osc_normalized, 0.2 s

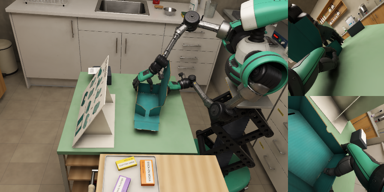R 562 -72 839, -8 -21 -97, 98 16 -12, 73, tips 33 5 125, 21 94 125, 4 93 125, -13 97 122, -27 88 110. L 460 -87 796, 59 22 -78, -74 -26 -63, 0, tips 33 -78 94, 29 -108 122, 6 -40 64, -10 -37 59, -22 -37 54. Base. Camera 572 1133 1683, -1 -80 -60, -99 -5 9

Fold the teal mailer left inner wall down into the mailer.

[0.002, 0.000, -0.029, 0.000, 0.000, 0.000, -0.61, 0.000, 0.000, 0.000, 0.000, 0.000, 0.000, 0.000, 0.000, 0.000, 0.000, 0.000, 0.000, 0.000, 0.000, 0.000, 0.001, 0.000, -0.003, 0.000, 0.000, 0.000, 1.00, 0.000, 0.000, 0.000, 0.000, 0.000, 0.000, 0.002, -0.002, 0.006, 0.000, 0.000, 0.000, 0.000, 0.000, 0.000, 0.000, 0.000, 0.000]
